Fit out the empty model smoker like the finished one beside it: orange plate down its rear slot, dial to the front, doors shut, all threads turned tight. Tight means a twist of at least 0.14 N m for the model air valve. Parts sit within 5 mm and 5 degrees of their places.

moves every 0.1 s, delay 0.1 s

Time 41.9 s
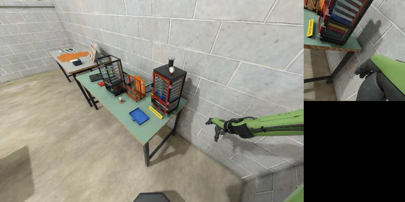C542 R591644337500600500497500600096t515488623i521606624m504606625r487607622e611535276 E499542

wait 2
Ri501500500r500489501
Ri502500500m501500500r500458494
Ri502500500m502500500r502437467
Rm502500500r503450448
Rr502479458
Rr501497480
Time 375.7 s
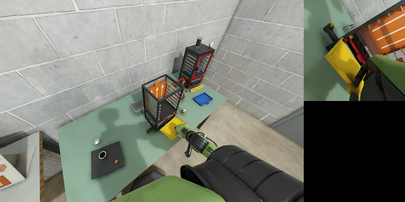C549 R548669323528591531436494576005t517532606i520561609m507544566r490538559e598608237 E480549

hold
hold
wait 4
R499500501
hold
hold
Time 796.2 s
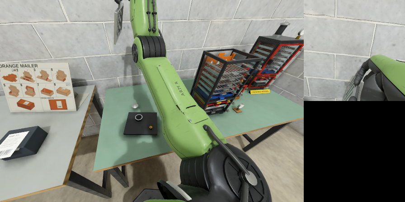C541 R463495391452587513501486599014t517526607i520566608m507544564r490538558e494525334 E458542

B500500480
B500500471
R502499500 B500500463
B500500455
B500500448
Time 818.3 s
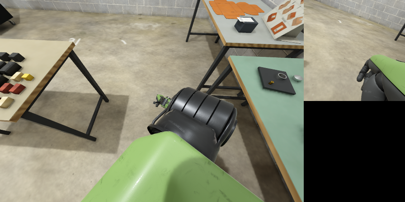C559 R508713370471596502506500600029t516517607i516578608m507543574r490540566e553623295 E450560

R500500500 B488500512
R501500500 B493500508
B497500505
hold
hold
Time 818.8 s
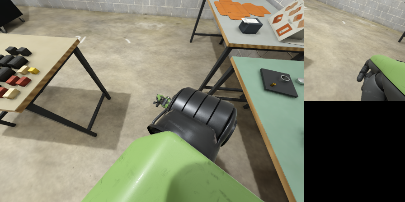C559 R508713370471596502506500600029t516517607i516578608m507543574r490540566e553623295 E450560

hold
hold
hold
hold
hold
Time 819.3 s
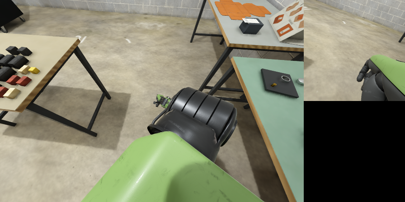C559 R508713370471596502506500600029t516517607i516578608m507543574r490540566e553623295 E450560

hold
B500500498
B500500492
B500500481
B500500468
R501500500 B500500456
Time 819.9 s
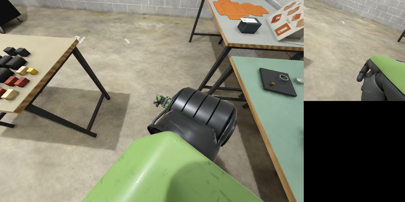C559 R508713370471596502506500600029t516517607i516578608m507543574r490540566e553623295 E450560

B500500446
B500500438
R501500500 B500500431
B500500425
B499500420
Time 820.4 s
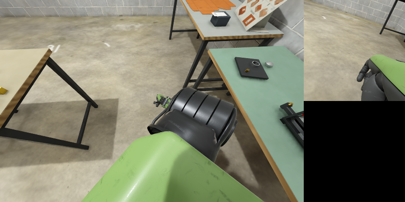C559 R508713370471596502506500600029t516517607i516578608m507543574r490540566e553623295 E450560

R501499500 B499500417
B499500415
B500500416
B500500419
B500500423
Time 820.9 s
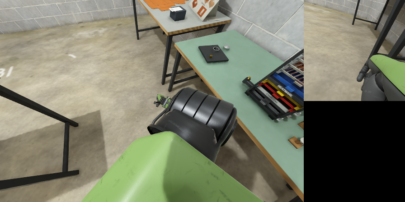C559 R509713370471596502506500600029t516517607i516578608m507543574r490540566e553623295 E450560

B499500428
B499500435
B499500444
R499500500 B500500454
B500500465
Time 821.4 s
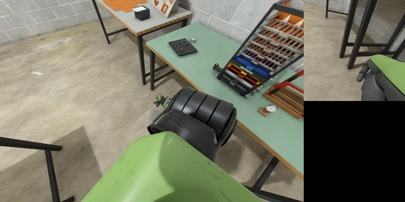C559 R508713370471596502506500600029t516517607i516578608m507543574r490540566e553623295 E450560

B500500477
R499500501 B499500488
R498500500
hold
hold
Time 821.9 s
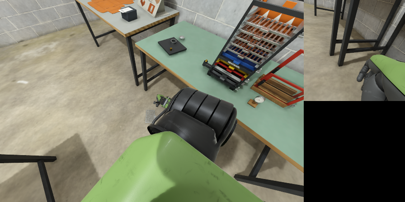C559 R508713370471596502506500600029t516517607i516578608m507543574r490540566e553623295 E450560

hold
R500502503500500498500
R501503506499500496500
R500503505
hold
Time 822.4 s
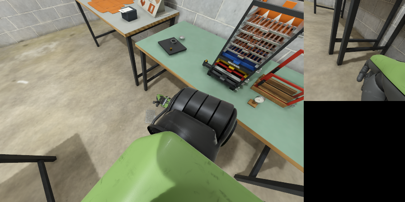C559 R508714371475597502506500600029t516517607i516578608m507543574r490540566e552624296 E450560

R500500500500500500500
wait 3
R501500500
R501500501
hold
hold
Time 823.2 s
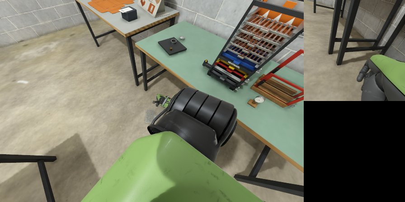C559 R508714372475597502506500600029t516517607i516578608m507543574r490540566e551624297 E450560

R500500500
hold
R500501500
R500503500e500503500
R500507500e500507500
R500511500e501512500
R500515500e501515500
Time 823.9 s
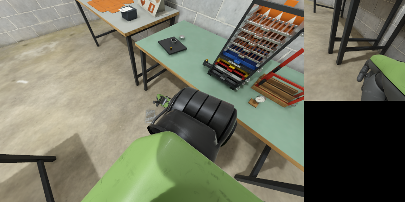C559 R509715372475597502506500600029t516517607i516578608m507543574r490540566e551623297 E450560

R499518500e501519500
R500521500e500522500
R499524500e498523500
R500528500e495524501
R500527500e496524501
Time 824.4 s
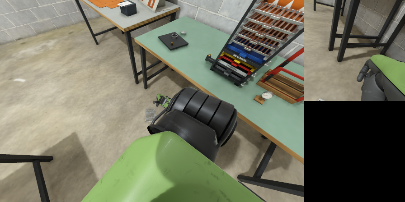C559 R508715372475597502506500600029t516517607i516578608m507543574r490540566e550623297 E450560

R500525500e498523500
R500522500e500522500
R500521500e501522500
R501522500e501522500
R500522500e500522500
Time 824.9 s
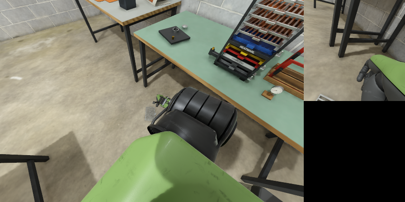C559 R508716372475597502506500600029t516517607i516578608m507543574r490540566e549623297 E450560

R500521500e500522500
R500520500e501521500
R500520500e502521500
R500522500e500522500
R500522500e500522500
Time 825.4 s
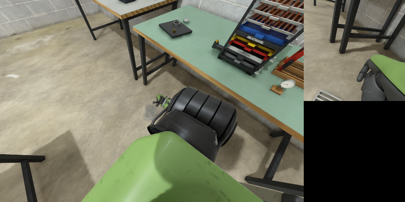C559 R508716372475597502506500600029t516517607i516578608m507543574r490540566e549623297 E450560

R500523500e499522500
R500522500e500522500
R500521500e501522500
R500522500e500522500
R500522500e500522500
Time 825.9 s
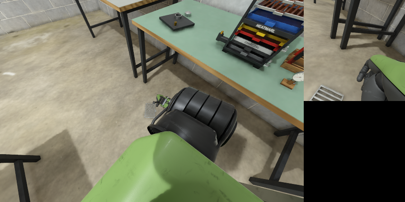C559 R508716372475597502506500600029t516517607i516578608m507543574r490540566e549623297 E450560

R500521500e501522500
R500521500e501522500
R500523500e499522500
R500522500e500522500
R500521500e501522500
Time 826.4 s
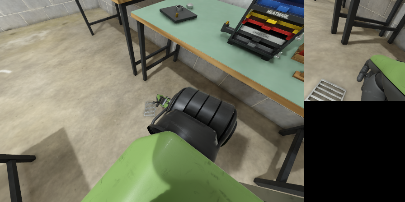C559 R508716372475597501506500600029t516517607i516578608m507543574r490540566e549623297 E450560

R500521500e501522500
R500522500e500522500
R500522500e500522500
R500522500e499522500
R500521500e500521500
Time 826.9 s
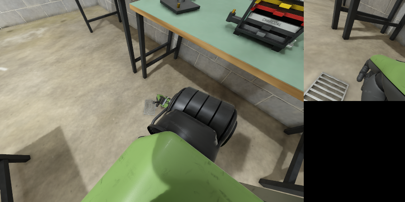C559 R508716372475597502506500600029t516517607i516578608m507543574r490540566e549623297 E450560

R500521500e500521500
R500521500e500522500
R500521500e501522500
R500520500e502522500
R500519500e503521499
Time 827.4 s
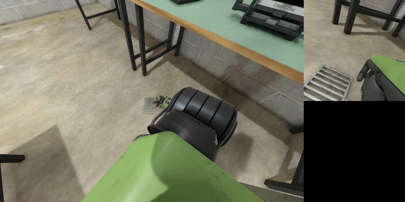C559 R508716372475597502506500600029t516517607i516578608m507543574r490540566e549623297 E450560

R500516500e505520499
R500512500e504515499
R500507500e502508500
hold
hold
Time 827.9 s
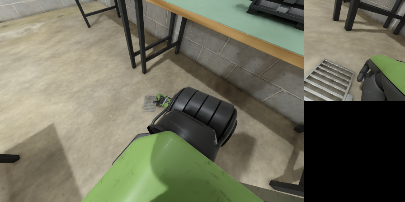C559 R508714372475597502506500600029t516517607i516578608m507543574r490540566e551624297 E450560

R500501500
hold
hold
R500504500
R500508501
R500511502500501501500
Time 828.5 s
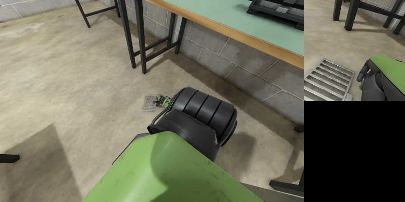C559 R508715372475597502506500600029t516517607i516578608m507543574r490540566e550624297 E450560

R501511502
R501511502500500501500
R500510501
R499510500500500501500
R499510500
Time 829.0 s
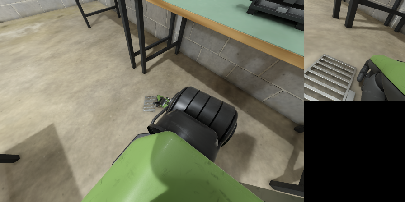C559 R509720372473596502507500600029t516517607i516578608m507543574r490540566e545625298 E450560

R499510499500500501500
R498509499
R499508498500500501500
R498507499
hold
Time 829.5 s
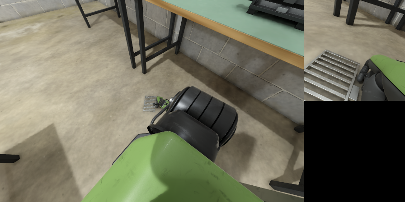C559 R508725372472596502507500600029t516517607i516578608m507543574r490540566e539626300 E450560

R499502500
R500501499500500500500
hold
Rt501505500i501495500
Rt501506500i501496500
Ri501495500
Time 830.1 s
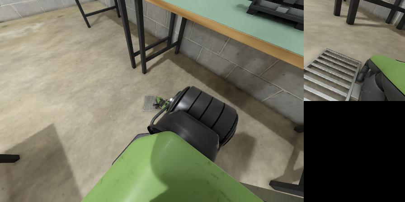C559 R507726372471596502507500600028t516518607i516577608m507543574r490540566e537626301 E450560

Ri500495500
Ri500495500
Ri500495500
Rt500496500i501495500
Ri501495500
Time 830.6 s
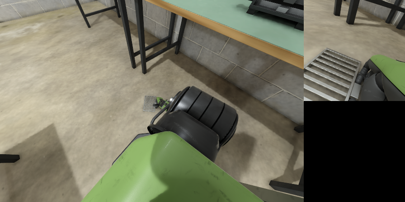C559 R507726371471596502507500600019t517523607i517569608m507543574r490540566e537626301 E450560

Ri501495500
Ri500495500
Ri500495500
Rt500501500i500499499
Rt500508498i501494496m500500498r500500499
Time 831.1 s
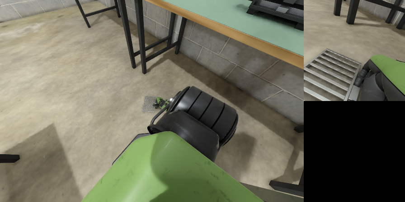C559 R507726372471596502507500600019t517519607i518562608m507543574r490540566e537626301 E450560

Rt500514496i502489493m500500497r500500497
Rt501517494i503485491m500500497
R501500501t501515494m500500497r500500497
Ri504482490m500500497r500500497
Ri503483490m500500497
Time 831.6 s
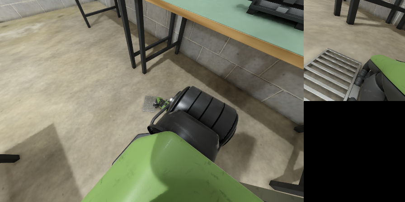C559 R507726372471596502507500600015t517524607i517564608m507543570r490540562e537626300 E450560

Rm500500497r500500497
Rt500513494m500500497r500497498
hold
hold
hold
hold
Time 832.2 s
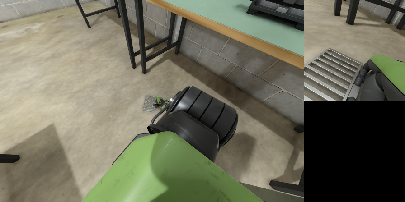C559 R507726372471596502507500600015t518524608i518564609m507543566r490538559e537626301 E450560

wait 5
R500500500
R500497500e500497500
R500493500e499493501
R500488501e499488501
R500484501e499484501
R500480501e500481501
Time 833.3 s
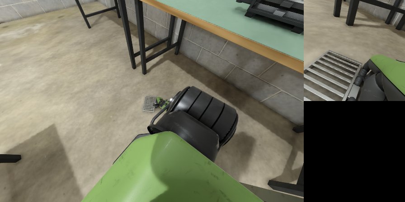C559 R508726371471596501507500600015t518524608i518564609m507543566r490538559e538627300 E450560

R500476501e502478499
R500474500e505477498
R500472500e507477497
R500474500e505477498
R500477500e501478499
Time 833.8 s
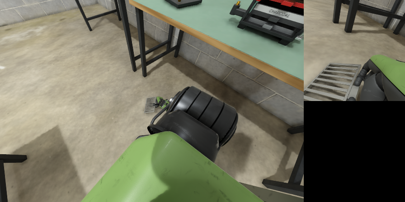C559 R507725372471596502507500600015t518524608i518564609m507543566r490538559e539627300 E450560

R499478499e500478500
R499476499e502478499
R500478499e500478500
R500478500e500478500
R499479500e499478500
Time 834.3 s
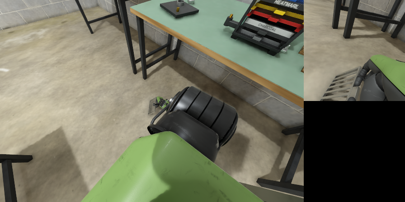C559 R508725372471596502507500600015t518524608i518564609m507543566r490538559e540627299 E450560

R500477500e502478499
R500478500e501478500
R500478500e500478500
R500479500e499478500
R500477500e501478499
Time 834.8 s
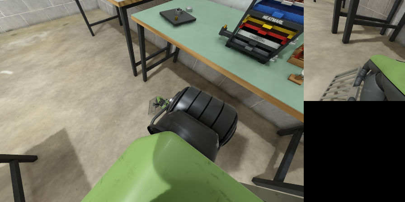C559 R508725372471596502507500600015t518524608i518564609m507543566r490538559e540627299 E450560

R500477499e501478499
R500478500e499478500
R500478500e500478500
R499478500e501479499
R500478499e501479499
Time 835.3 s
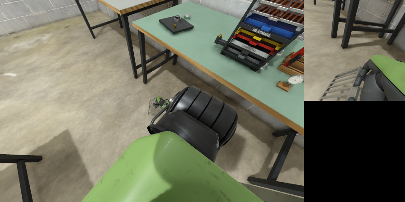C559 R507724372471596502507500600015t518524608i518564609m507543566r490538559e540627300 E450560

R500479499e499478500
R500478500e499478500
R499477500e501478500
R500477500e502478499
R500478499e501478499
